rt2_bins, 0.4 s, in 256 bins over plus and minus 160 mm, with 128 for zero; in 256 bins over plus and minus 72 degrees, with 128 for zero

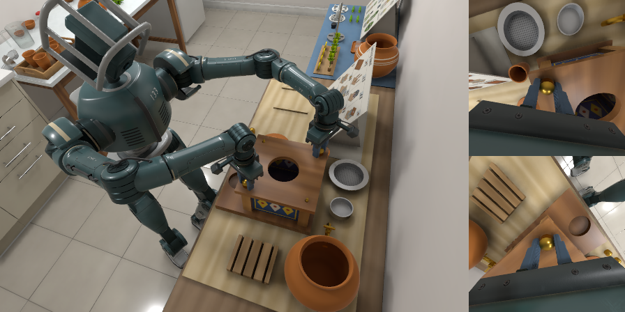R 468 71 188, 1 0 -100, -99 17 -1, 27. L 583 314 188, 0 0 -100, -13 -99 0, 27. Base. Camera 823 -297 955, -46 43 -78, 76 64 -9

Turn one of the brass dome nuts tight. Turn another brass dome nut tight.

0 128 128 128 129 129 37 255 128 128 128 128 128 36 254 128 128 128
